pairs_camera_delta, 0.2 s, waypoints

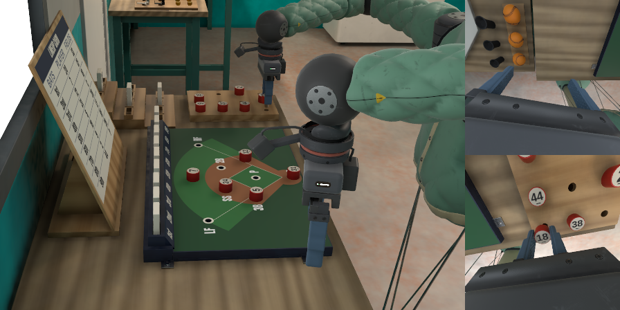R 99 -165 1777, -4 89 45, -11 -45 88, 28. L 114 105 851, -4 89 45, 13 -45 89, 110. Base. Camera 1538, 4 -89 -45

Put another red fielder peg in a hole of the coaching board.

R: position x=-7 y=-1 z=-35 grip=-28 | base forward=+0 left=+0 turn_left=+0.0
